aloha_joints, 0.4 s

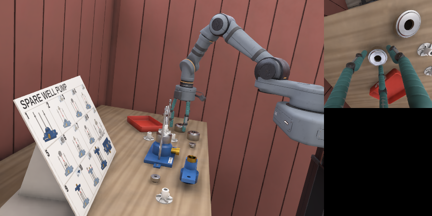R joints 35 -2 51 102 -8 31 -70, 511 -297 26, 0 0 -100, -49 87 0, 72. Torso joints 801. Base. Camera 461 1018 410, 11 -97 -23, -98 -14 13
[0.611, -0.040, 0.889, 1.779, -0.142, 0.547, -1.224, 0.56, 0.801, 0.000, 0.000, 0.000]

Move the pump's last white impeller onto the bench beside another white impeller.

[0.614, -0.041, 0.843, 1.791, -0.152, 0.587, -1.236, 0.56, 0.802, 0.000, 0.000, 0.000]
